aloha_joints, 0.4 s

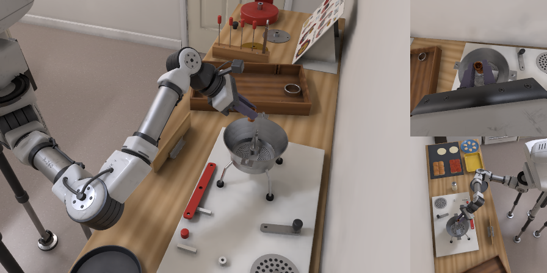R joints 30 88 -64 113 -124 87 54, 794 229 1083, 71 28 -65, 37 -93 1, 18. Torso joints 593. Base. Camera 914 -488 1671, -24 69 -69, 94 33 0
[0.526, 1.535, -1.125, 1.968, -2.164, 1.517, 0.935, 0.17, 0.593, 0.000, 0.000, 0.000]

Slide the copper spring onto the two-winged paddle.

[0.523, 1.500, -1.170, 1.938, -2.211, 1.462, 0.914, 0.12, 0.593, 0.000, 0.000, 0.000]
